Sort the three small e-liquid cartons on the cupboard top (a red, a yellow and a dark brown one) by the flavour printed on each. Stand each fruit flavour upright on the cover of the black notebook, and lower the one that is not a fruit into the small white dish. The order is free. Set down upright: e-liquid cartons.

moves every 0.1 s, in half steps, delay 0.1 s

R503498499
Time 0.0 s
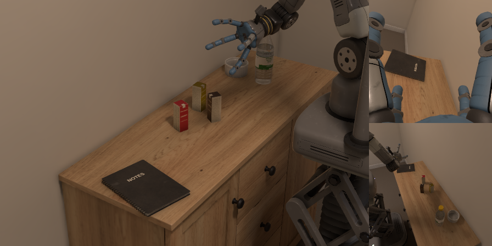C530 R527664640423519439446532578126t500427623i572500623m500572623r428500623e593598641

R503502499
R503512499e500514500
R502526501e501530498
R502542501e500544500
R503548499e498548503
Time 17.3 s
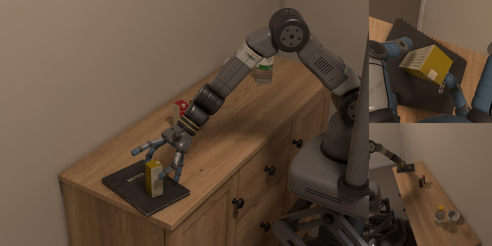C530 R481728588439571464450500586061t500462623i587500615m500537623r413500615e565639610

R510486506i507500495
R517472510r496500497
R526460518i502500498r497500498
R536452529
R545450549499502502500i501500499r498500499
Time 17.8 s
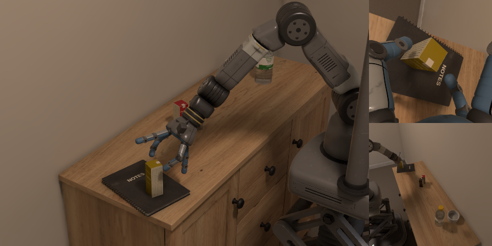C530 R485722591439571464450500586062t500462623i595500610m500537623r405500609e569635611

R548452567i503500498
R546462582498504503500
R543474590498504503500i502500498
R538486594498504503500
R536492597498506503500
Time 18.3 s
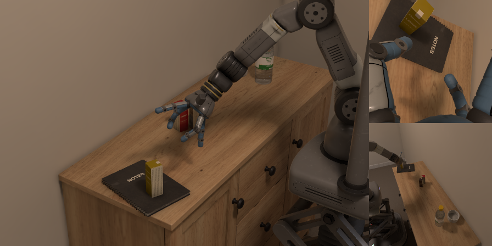C530 R496713611436568465452500588062t500462623i596500608m500537623r405500609e582627618

R535498599498508503500
R534500598500506504500
R532502597500506504500
R533502600497506505500
R533502600497506505500
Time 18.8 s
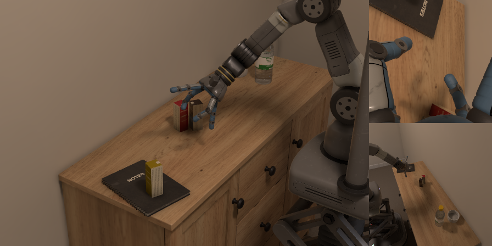C530 R505713638431565467457500590062t500462623i596500608m500537623r405500609e585628628

R531504599500508504500
R531504599500508504500
R532506597500506504500
R532510597500506504500
R531516594500506504500
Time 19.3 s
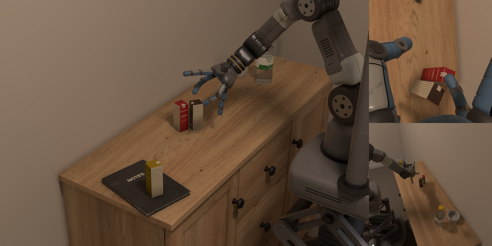C530 R514715667426561470463500593062t500462623i596500608m500537623r405500610e587634644

R528526585
R524536569499504502500
R516536543
R508530521
R503518507
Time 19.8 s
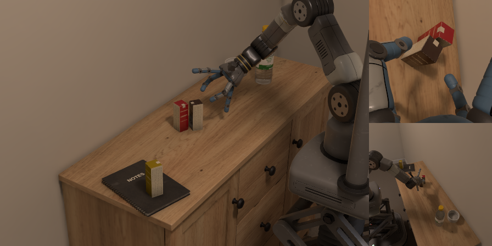C530 R519723683424559472465501594062t500462623i596500608m500537623r405500610e587641654

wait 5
R501498498
hold
hold
hold
R493504496501498503500
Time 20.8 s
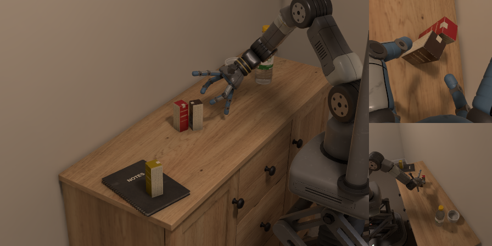C530 R519725683424559472466501594062t500462623i596500608m500537623r405500610e587643656

R482512491t500505500m500495500
R474520489500496500500
R470524488500496500500t500505500
R474520489t500505500m500495500
R484512492t500505500m500495500
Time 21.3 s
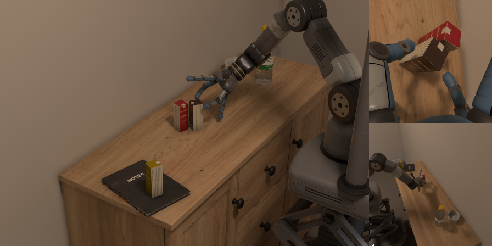C530 R513729681425559470463500593053t500467623i596500608m500533623r405500610e583647657

R493506496t500505500m500495500
Rt500505500m500495500
Rt500505500m500495500
Rt500505500m500495500
Rt500505500m500495500
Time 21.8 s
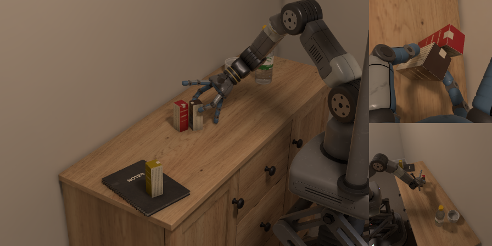C530 R511731680425559470463500593039t500474623i596500608m500527623r405500610e581648657

Rt500505500m500495500
Rt500505500m500495500
Rt500502499m500497499
Rt500505497i497500503m500492496r501500501
Rt500507496i495500504m500489495r504500504
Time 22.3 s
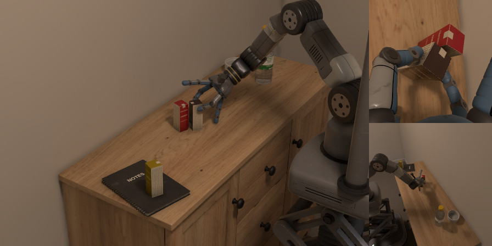C530 R511731680425559470463500593031t500479623i596500609m500523623r405500610e581648657

R501494498i495500504r507500505
R501480498i495500504r506500505
R503462502i495500504r505500504
R505444515503508499500i495500504r506500504
R508434529503520499500i494500504r504500503
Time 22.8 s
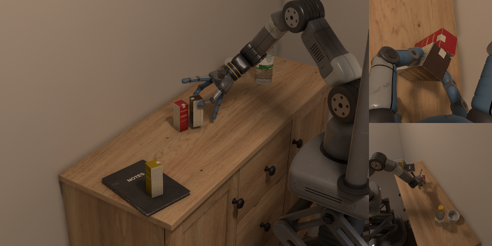C530 R511726680425559471464500593029t500479623i589500614m500522623r412500615e582646656

R512442542503528499500i494500504
R512458552503534499500i495500503r503500502
R514472558506538499500i495500503r501500500
R517478560506538499500
R517482560506538499500i496500502r501500500
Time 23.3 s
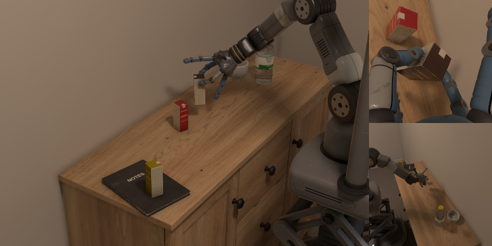C530 R514714696420561499496496600029t500479623i581500619m500522623r417500618e588637650

R517486560504538500500r504500502
R519490561504538500500r506500503
R521492562504538498500i498500501
R521492562504538498500i498500501r504500502
R522492563503538499500
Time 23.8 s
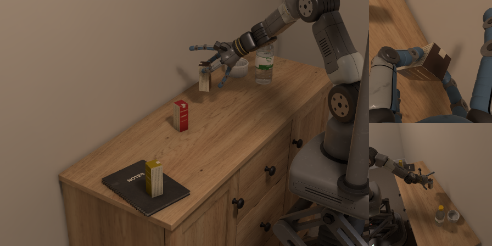C530 R518712712425561526527493596029t500479623i578500621m500522623r422500621e589636649

R523492561503538499500
R523492561504538498500
R525492562503538499500
R525494562504538500500
R526494561503538499500
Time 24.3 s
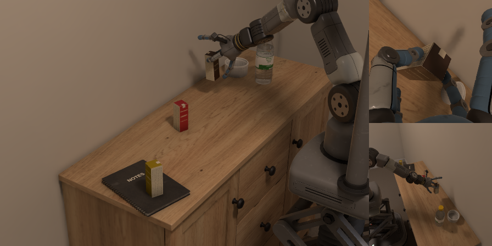C530 R525711730440561552559490580029t500479623i577500621m500522623r423500621e589637651

R527494559502538501500
R528492562501538503500
R526496561501538503500
R528494562501538503500
R529494563501538503500
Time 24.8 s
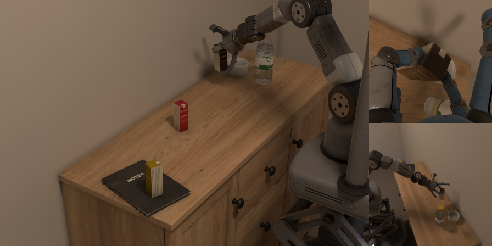C530 R532711746461560570583490555029t500479623i577500621m500522623r423500621e586642654

R531496564501538506500
R531498564500536507500
R531500564499534506500
R531502564499532506500
R530504558500526507500
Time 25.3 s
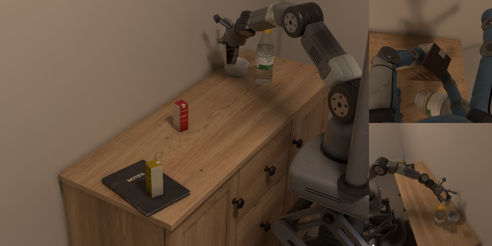C530 R541711764484560579597495524029t500479623i577500621m500522623r423500621e583652662

R526506553500520507500
R523506547501512506500
R520506540502508504500
R515502528
R510502518502500501500
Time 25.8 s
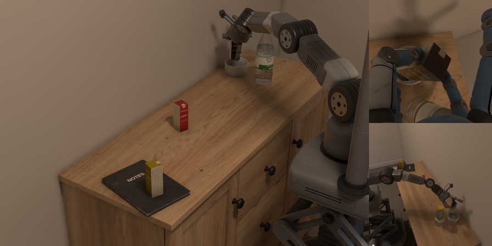C530 R547714777492559580600499510029t500479623i577500621m500522623r423500621e582670671

R506498509
hold
R501496498
hold
R501500498
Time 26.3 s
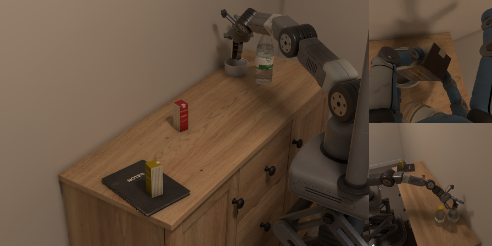C530 R548714779492559581599500510029t500479623i577500621m500522623r423500621e583672671

R501508498
R499520497
R499536497
R501548498499500502500
R501544498
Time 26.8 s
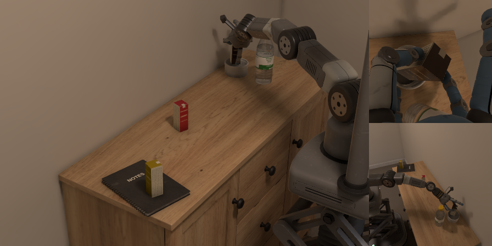C530 R548721778492559581599500510029t500479623i577500621m500522623r423500621e582674672

R501534498
R501524498
R501518498t500505498i499500500m500492497r501500500
R501508498t500502499m500497499
R501502498t500499500i501500500m500501500r499500500
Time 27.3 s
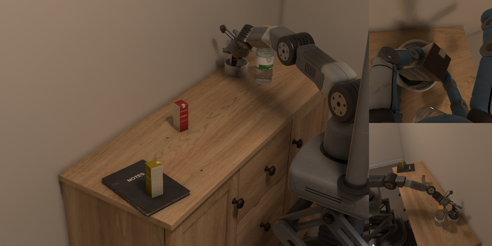C530 R548729778491559580599500510030t500479623i576500622m500522623r424500622e582679673

Rt500497500i501500500m500503500r499500500
Rt500495500m500505500
Rt500491500i509500495m500508500r491500495
R503498499t500493500i514500491m500506500r486500491
Rt500496500i513500491r486500491
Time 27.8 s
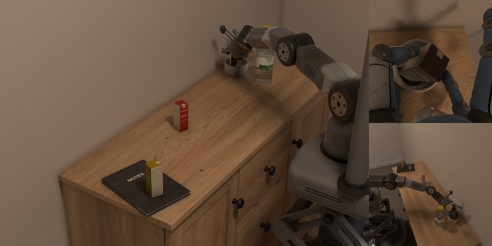C530 R548729778491559580599500510045t500470623i584500618m500529623r417500618e582679673

Ri511500492r489500492
R501494498i507500494r492500494
R501480498i505500496
R500464496
R494446487i503500497r499500499
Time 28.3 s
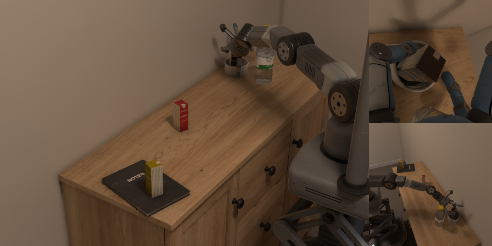C530 R548726778491559580599500510048t500470623i594500610m500531623r404500609e582677672

R485434474t500493500i502500498m500506500
R469438451500496500500m500507500
R453450427498492499500i502500498r499500499
R443470413497488501500r498500498
R439488408497488501500
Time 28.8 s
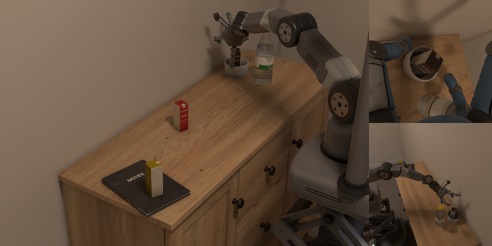C530 R539713766488559580599500514060t500463623i594500610m500537623r405500610e580661666

R443498406496488500500
R447500404496486500500
R450502401498484499500
R455502402498484499500
R458502401496482500500
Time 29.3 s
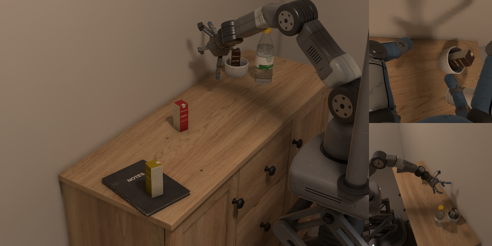C530 R523713741478561577596500528061t500463623i594500610m500538623r405500610e577647653

R461502399496482500500
R464502398496482500500
R465502396496484500500
R469500394497484498500
R473500394497484498500
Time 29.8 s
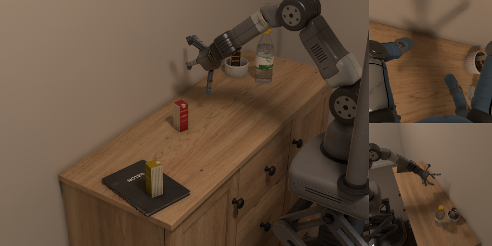C530 R512713713467563570590500543062t500463623i594500610m500538623r405500610e576638640

R475500395497484498500
R477502396497484498500
R480504396497486501500
R482510395497486501500
R485524406498488499500
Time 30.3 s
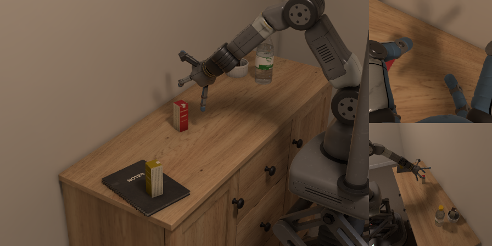C530 R505714684458565564584500555062t500463623i594500610m500538623r405500610e577632628

R487536426498492499500
R491542454498494499500
R498538480498496499500
R501520494
R503504499
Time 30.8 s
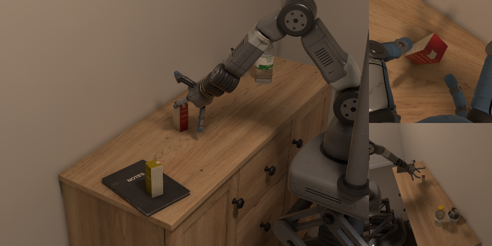C530 R502724670455566560580500560062t500463623i594500610m500538623r405500610e572634623

hold
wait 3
R503498502
hold
hold
R504496500
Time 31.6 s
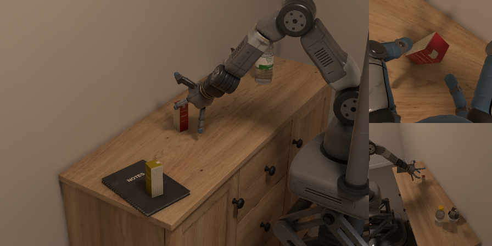C530 R502724670455566560580500560062t500463623i594500610m500538623r405500610e571635623

hold
R502498504
R498506511
R494514517500498500500t500505500i502500498m500495500r499500499
R487520525
R484524530500498500500t500505500
R487520525t500505500m500495500r498500498
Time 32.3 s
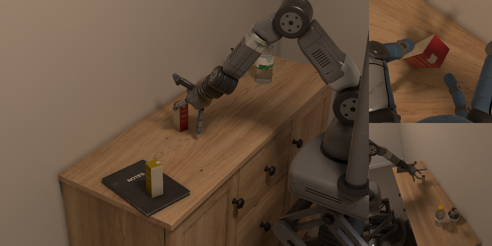C530 R500727674454566560579500561055t500466623i594500610m500535623r406500610e569637625

R491514518t500505500m500495500
R496506510t500505500m500495500
Rt500505500m500495500
Rt500505500m500495500
Rt500505500m500495500
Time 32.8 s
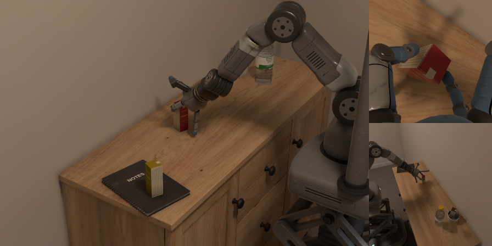C530 R497731678454566559579500561042t500473623i594500610m500528623r406500611e566641628

Rt500505500m500495500
Rt500505500m500495500
Rt500505500m500495500
Rt500502499i502500498m500496499
Rt500505497i500500499m500491496r500500499
Rt500506497i496500503m500489495r503500503
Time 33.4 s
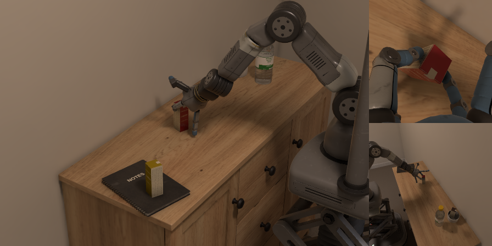C530 R497731678454566559579500561031t500479624i594500610m500523624r406500611e566641628

R502494501t500508497i495500504m500489496r505500504
R502480501i495500504r505500504
R500462496i497500502r505500504
R494448480499496502500i498500501r504500503
R486440458499490502500
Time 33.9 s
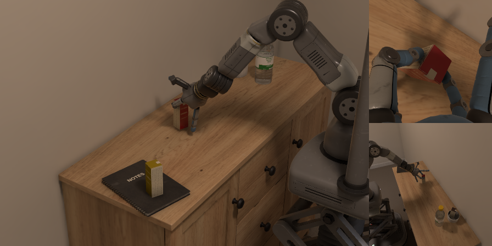C530 R497727677454566559579500561029t500480623i586500617m500522623r412500615e568639627

R474450435500484500500i497500502r502500501
R465466412500480500500i496500502
R459480402500478500500
R460488400500474500500r503500502
R460496400500472500500i497500502r504500502
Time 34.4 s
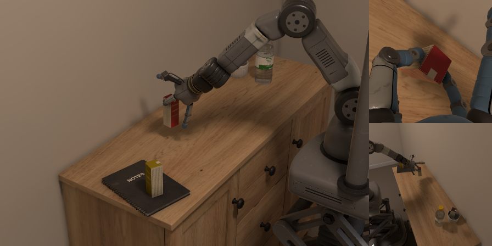C530 R488717656444566551567500574029t500480623i581500619m500522623r416500618e571634617

R458498401500472500500i496500502
R458498401499472502500
R459498402499472502500i499500500r503500501
R460500400498472499500i499500500m500489495r503500502
R459502402498474499500i498500501r504500502
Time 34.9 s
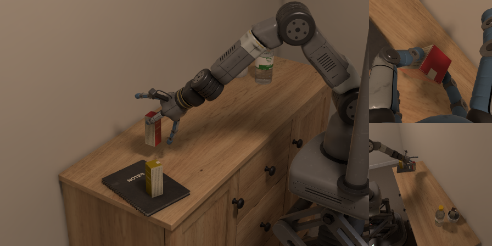C530 R477717631434566536548500588029t500480623i577500621m500522623r420500620e568636611

R462506409499480502500
R466508418499484502500m500489496r501500500
R476512440499488502500r501500500
R485514463499492502500
R494508482
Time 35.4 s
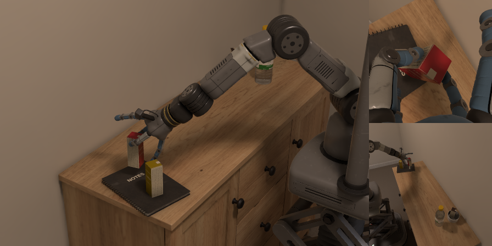C530 R466720608429566524532500595029t500480623i575500622m500522623r424500622e563642603

R500500496
hold
hold
R502504501
R503512499503500499500
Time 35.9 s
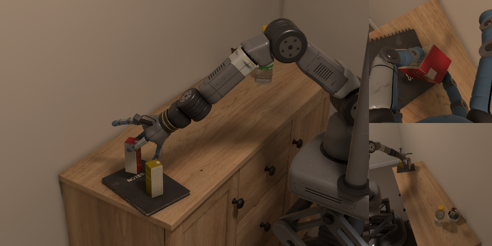C530 R465721606428566523531501595029t500480623i575500622m500522623r424500622e561643602

R504518500
R504520500
R503518502
R502512501t500505498m500492497
R502506501t500502499m500497499
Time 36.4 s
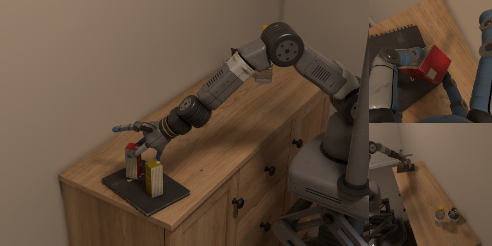C530 R465727606429566523531499595029t500480623i575500622m500522623r424500622e559646602

R502502501t500499500m500501500
Rt500497500m500503500
R504498500t500495500m500505500
Rt500483500i510500494m500516500r490500495
Rt500486500i512500494m500513500r486500492
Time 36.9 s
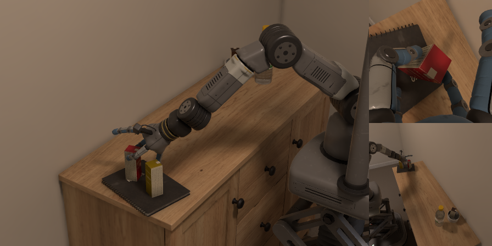C530 R465728606429566523531500595035t500476623i575500622m500525623r424500622e559646602

Ri512500493r484500490
Ri511500492r489500492
Ri509500493r492500494
R507490500t500491500i509500492m500509500r495500496
R517480496
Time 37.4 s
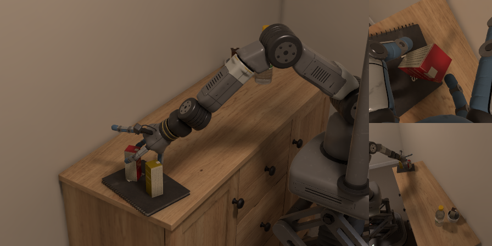C530 R465728606429566523531500595062t500463623i589500615m500538623r407500611e559646602

R529466492i503500497
R540452489r499500499
R548436487i502500498
R554420484t500499500i504500496
R555414482
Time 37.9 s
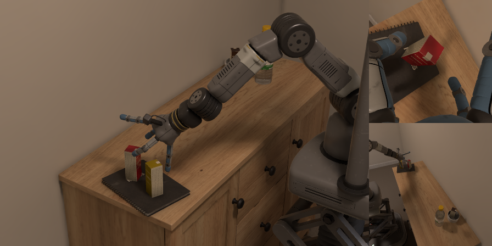C530 R473718603428566523531500595079t500454623i592500613m500546623r404500609e567638601

R551418486
R540430489
R529450492
R518470494
hold
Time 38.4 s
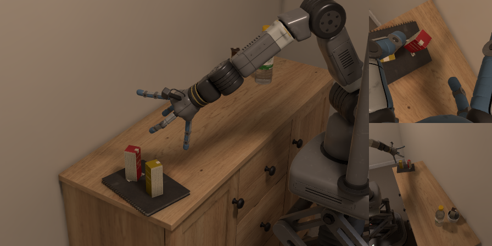C530 R485698599429566523531499595079t500453623i592500612m500546623r404500608e584627603

R503496502
hold
hold
hold
hold
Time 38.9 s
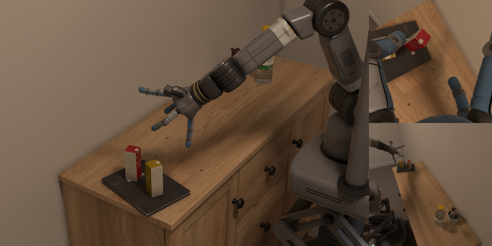C530 R485697599429566524531499595079t500453623i592500612m500546623r404500608e584626603

hold
hold
hold
hold
hold
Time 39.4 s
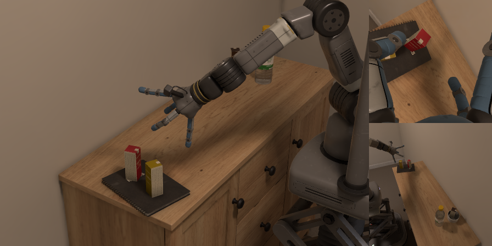C530 R485697599429566524531499595079t500453623i592500612m500546623r404500608e584626603

done
